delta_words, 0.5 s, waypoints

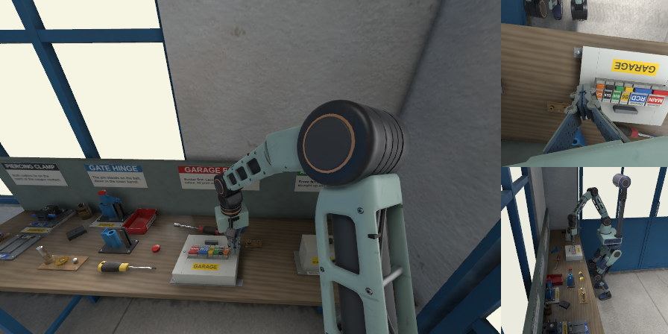R -58 554 429, 1 100 0, -95 1 -33, 0. Base. Camera 1504, 0 46 89, 100 0 0

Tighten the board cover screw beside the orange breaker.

R down 13 cw 31 B500500500
